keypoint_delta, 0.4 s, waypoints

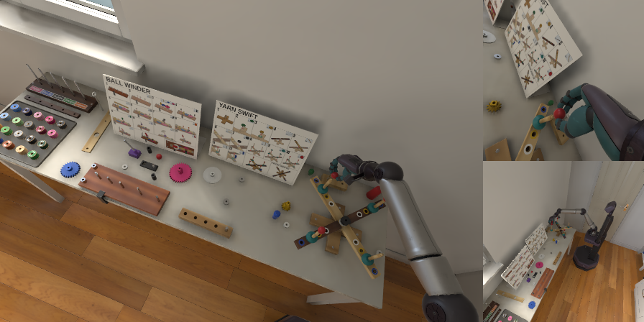R 448 835 450, 0 100 0, -31 0 95, 18, tips 15 31 124, 24 65 126, 6 63 125, -10 43 56, -22 41 51. Base. Camera 1058, 9 86 50, 100 -10 0

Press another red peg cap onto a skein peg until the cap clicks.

R500520498495501514504501487t502511497i499494498m500496499r500500500l500500500
